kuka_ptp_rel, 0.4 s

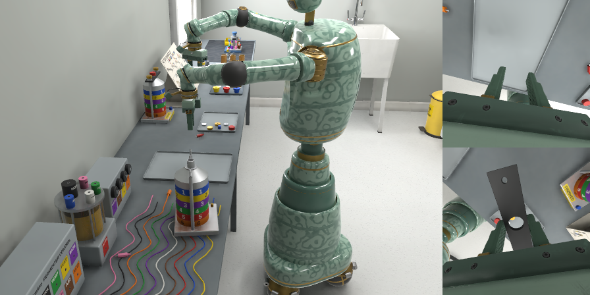R joints 110 22 -104 76 137 -102 21, 547 -117 293, 1 2 -100, 89 -46 0, 39. L joints 100 36 -108 88 122 -92 81, 518 209 183, -2 3 -100, 5 -100 -3, 38. Torso joints 370. Base. Camera 217 1857 920, 10 -89 -45, -99 -10 -1

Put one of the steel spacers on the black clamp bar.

R: GRIP(1.4)
L: PTP_REL {A1 -3.91, A2 -14.20, A3 -0.91, A4 -10.51, A5 -1.27, A6 3.88, A7 12.38}
